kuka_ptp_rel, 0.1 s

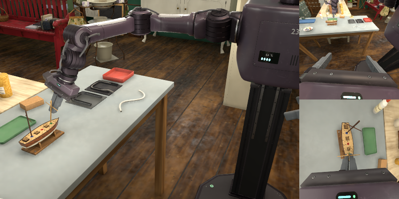R joints 74 87 -74 69 -69 -17 72, 453 -715 123, 24 -37 -89, -10 -93 36, 3. L joints 82 62 -70 118 -56 41 -123, 398 52 273, -19 -82 -55, -96 26 -5, 110. Torso joints 685. Camera 1141 -47 642, -81 -34 -47, -39 92 0

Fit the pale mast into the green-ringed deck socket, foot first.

R: PTP_REL {A1 -0.39, A2 0.33, A3 -0.21, A4 0.16, A5 0.55, A6 0.32, A7 -0.04}
R: GRIP(0.0)
